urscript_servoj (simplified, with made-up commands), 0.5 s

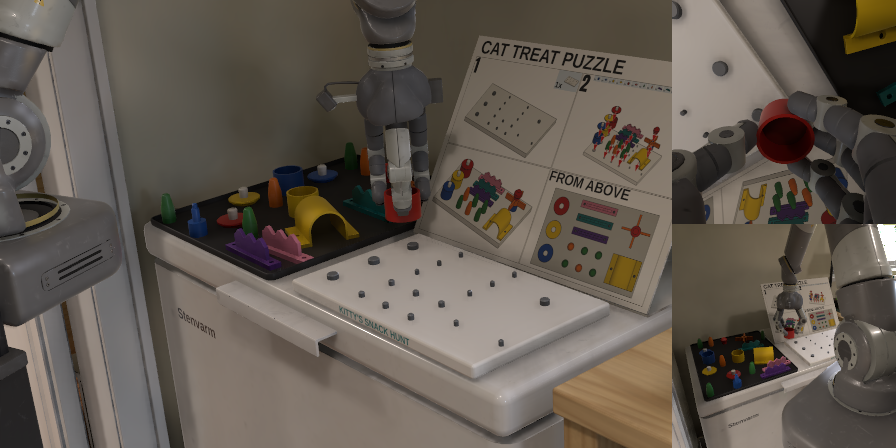R joints 30 26 -4 107 -12 55 -81, 496 -283 94, 0 0 -100, 85 52 0, 43, tips 0 -33 175, 30 12 177, 0 33 178, -30 14 178. Torso joints 743. Base. Camera -756 -1031 591, 77 53 -35, 54 -84 -9
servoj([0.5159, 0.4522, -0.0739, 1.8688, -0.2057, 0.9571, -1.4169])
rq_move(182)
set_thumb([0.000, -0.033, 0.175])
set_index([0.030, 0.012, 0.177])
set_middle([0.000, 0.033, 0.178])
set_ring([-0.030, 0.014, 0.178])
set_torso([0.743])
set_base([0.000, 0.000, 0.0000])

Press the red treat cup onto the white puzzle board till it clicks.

servoj([0.5726, 0.4802, -0.0815, 1.8874, -0.1861, 0.9032, -1.4678])
rq_move(207)
set_thumb([0.000, -0.009, 0.167])
set_index([0.030, 0.003, 0.174])
set_middle([0.000, 0.017, 0.174])
set_ring([-0.030, 0.001, 0.173])
